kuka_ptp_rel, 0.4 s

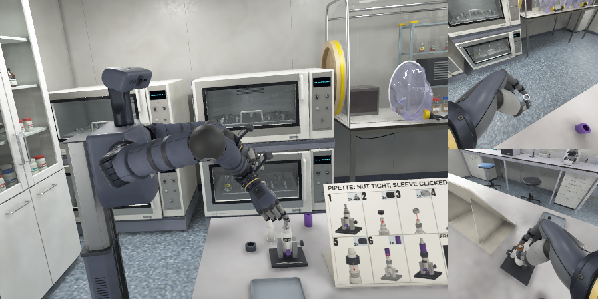R joints 111 35 -128 114 -123 90 0, 565 -244 1056, 54 5 -84, 7 -100 -1, 4, tips 15 32 124, 17 60 126, 6 44 69, -10 41 61, -21 40 56. L joints 84 30 -85 115 41 -115 155, 562 129 1114, 52 -17 -84, -32 -95 0, 5, tips 16 -33 124, 16 -60 125, 7 -45 62, -10 -43 56, -22 -42 51. Torso joints 777. Base. Camera 326 -1211 1554, 6 97 -25, 99 -9 -8

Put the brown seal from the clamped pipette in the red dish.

R: PTP_REL {A1 2.09, A2 0.82, A3 1.12, A4 0.60, A5 1.76, A6 0.93, A7 -1.86}
R: GRIP(0.0)
R: SET_index({index_x 0.6, index_y -1.0, index_z -0.7})
R: SET_middle({middle_x 0.0, middle_y 0.1, middle_z -3.2})
R: SET_ring({ring_x 0.1, ring_y 0.5, ring_z -2.9})
R: SET_little({little_x -0.6, little_y 0.2, little_z -2.2})
L: PTP_REL {A1 0.00, A2 -0.03, A3 -0.01, A4 -0.13, A5 -0.01, A6 0.08, A7 -0.07}
L: GRIP(0.0)
